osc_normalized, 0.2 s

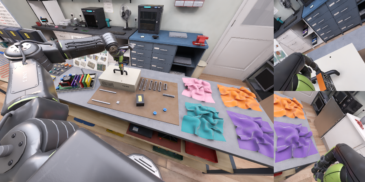R 348 -470 219, 0 0 -100, 82 -57 0, 0, tips 14 43 123, 24 50 125, 6 51 126, -10 41 60, -21 40 55. L 544 403 207, 0 0 -100, -90 -44 0, 35, tips 16 -13 125, 16 -79 125, 6 -45 63, -10 -42 56, -22 -42 51. Base. Head 28 48. Camera 91 37 572, 59 32 -74, 47 -88 0

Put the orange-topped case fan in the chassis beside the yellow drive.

[0.000, 0.000, 0.000, 0.000, 0.000, 0.000, 1.00, 0.000, 0.000, 0.000, 0.000, 0.000, 0.000, 0.000, 0.000, 0.000, 0.000, 0.000, 0.000, 0.000, 0.000, 0.000, -0.119, 0.270, -0.002, -0.003, -0.001, 0.036, 0.59, 0.000, 0.000, 0.000, 0.000, 0.000, 0.000, 0.000, 0.000, 0.000, 0.000, 0.000, 0.000, 0.000, 0.000, 0.000, 0.000, 0.000, 0.000, 0.000, 0.000]
